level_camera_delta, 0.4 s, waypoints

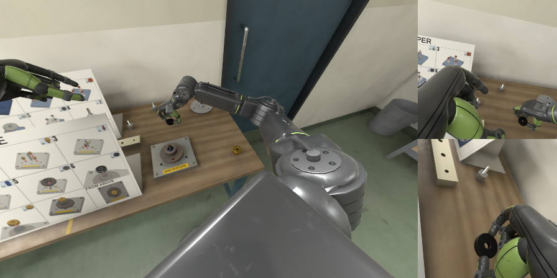R -181 466 480, -1 100 0, -93 -1 36, 20, tips 17 22 107, 17 70 108, 7 44 65, -10 42 58, -22 41 52. L -325 186 303, 57 68 46, 63 0 -78, 40, tips 15 -9 124, 15 -85 125, 6 -43 74, -10 -40 66, -22 -39 59. Base. Head -39 51. Camera 1421, 0 78 63, 100 0 0

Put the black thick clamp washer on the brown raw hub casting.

R520473409499466500485t500503499i500496498m500500500r500500500l500500500 L500500500t500499500m500499499r500500500l501500499 B500500500 E501500
